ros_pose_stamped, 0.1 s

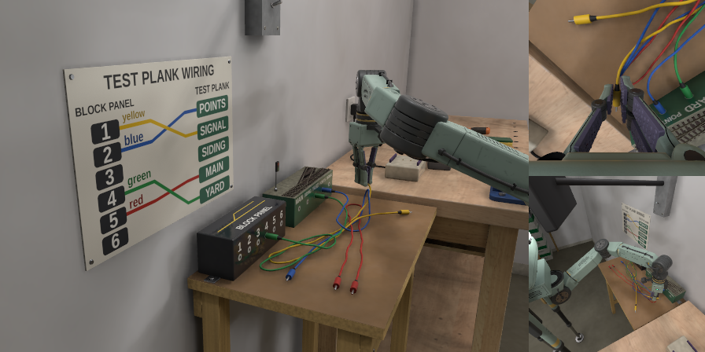R 716 -247 939, 0 0 -100, 64 77 0, 10. Base. Camera 409 970 1304, 43 -86 -28, -90 -44 0
pose: {position: {x: 0.7159, y: -0.2467, z: 0.9388}, orientation: {x: -0.343, y: -0.939, z: -0.001, w: 0.002}}
gripper: {position: 0.0103}
base: {forward: 0.0000, left: 0.0000, turn_left: 0.000}

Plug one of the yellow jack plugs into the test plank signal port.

pose: {position: {x: 0.7347, y: -0.2552, z: 0.9388}, orientation: {x: -0.209, y: -0.978, z: 0.002, w: -0.001}}
gripper: {position: 0.0000}
